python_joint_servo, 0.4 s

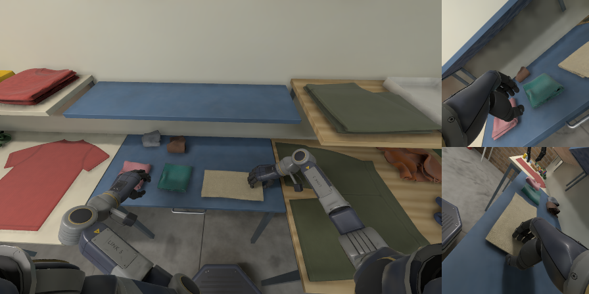R joints 50 40 -67 66 -101 78 95, 479 -176 820, 1 11 -99, 7 99 11, 43, tips 15 18 124, 21 76 125, 4 76 125, -13 76 122, -28 78 109. L joints -78 19 130 120 -139 82 114, 414 287 942, 39 -8 -92, -90 19 -40, 30, tips 15 -24 124, 21 -70 125, 4 -69 125, -12 -70 121, -27 -71 109. Torso joints 642. Base. Head 0 48. Camera 112 -1 1501, 67 0 -75, 0 -100 0
right.servo_j([0.866, 0.692, -1.168, 1.145, -1.758, 1.363, 1.657])
right.gripper.move(0.043)
right.move_thumb(0.015, 0.018, 0.124)
right.move_index(0.021, 0.076, 0.125)
right.move_middle(0.004, 0.076, 0.125)
right.move_ring(-0.013, 0.076, 0.122)
right.move_little(-0.028, 0.078, 0.109)
left.servo_j([-1.363, 0.340, 2.277, 2.091, -2.429, 1.424, 1.992])
left.gripper.move(0.030)
left.move_thumb(0.015, -0.024, 0.124)
left.move_index(0.021, -0.070, 0.125)
left.move_middle(0.004, -0.069, 0.125)
left.move_ring(-0.012, -0.070, 0.121)
left.move_little(-0.027, -0.071, 0.109)
torso.move(0.642)
base.move(0.000, 0.000, 0.000)
head.move(-0.001, 0.839)

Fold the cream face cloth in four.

right.servo_j([0.865, 0.690, -1.168, 1.141, -1.759, 1.359, 1.654])
right.move_little(-0.028, 0.079, 0.109)
left.move_middle(0.004, -0.070, 0.125)
head.move(-0.003, 0.841)
